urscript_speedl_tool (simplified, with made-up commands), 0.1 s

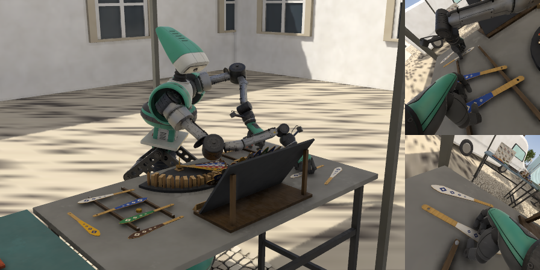R 456 761 1964, 12 99 9, 64 -1 -77, 17, tips 17 25 106, 17 70 108, 6 43 74, -9 40 66, -21 39 59. L 248 719 2184, -8 99 -10, -67 2 74, 17, tips 17 -24 107, 17 -69 108, 6 -43 74, -10 -40 66, -21 -39 59. Base. Camera 757, 0 28 96, 100 1 0

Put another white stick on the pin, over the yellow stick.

right: speedl(in_tool([0.000, 0.000, 0.000, 0.00, 0.00, 0.00]), a=5)
right: rq_move(230)
right: set_thumb([0.000, 0.000, 0.000])
right: set_index([0.000, 0.000, 0.000])
right: set_middle([0.000, 0.000, 0.000])
right: set_ring([0.000, 0.000, 0.000])
right: set_little([0.000, 0.000, 0.000])
left: speedl(in_tool([0.000, 0.000, 0.000, 0.00, 0.00, 0.00]), a=5)
left: rq_move(210)
left: set_thumb([0.000, 0.000, 0.000])
left: set_index([0.000, 0.000, 0.000])
left: set_middle([0.000, 0.000, 0.000])
left: set_ring([0.000, 0.000, 0.000])
left: set_little([0.000, 0.000, 0.000])
set_base([0.000, 0.000, 0.00])
